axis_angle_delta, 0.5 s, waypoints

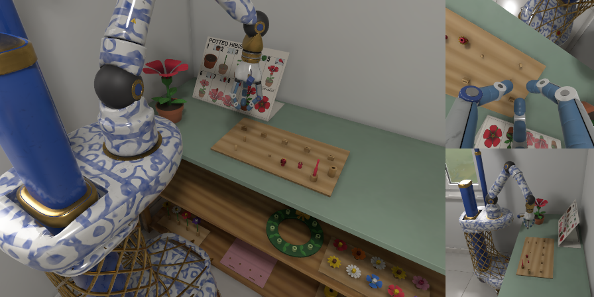R 410 -155 207, -12 4 -99, -1 100 4, 23, tips 0 -20 146, 17 10 146, -17 10 146. Camera -336 -548 669, 67 43 -61, 54 -84 0

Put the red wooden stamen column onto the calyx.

position: -0.3 -18.2 -5.0; rotation: -0.12 -0.11 -0.99 31.5; gripper: 2.5; thumb: 0.0 -0.1 0.0; index: 0.1 0.1 0.0; middle: 0.0 0.1 0.1
